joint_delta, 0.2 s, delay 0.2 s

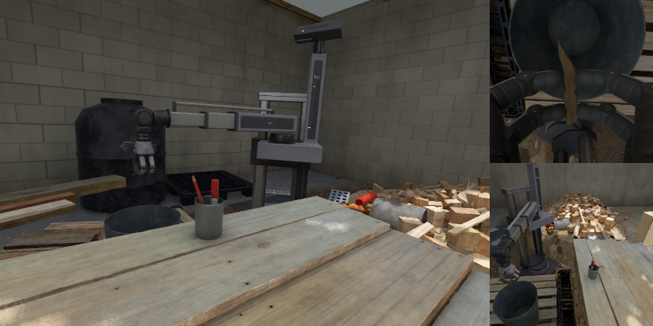R joints 49 134 139 0 -90 81, 544 -571 710, 0 -1 -100, -65 -76 0, 9, tips 18 -14 129, 18 11 129, -18 12 130, -18 -13 130. Torso joints 626. Camera 1498 17 974, -97 -15 -18, -16 99 5

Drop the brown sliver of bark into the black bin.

R500500500500500500491t500503499i500494497m500493497r500506497 T459
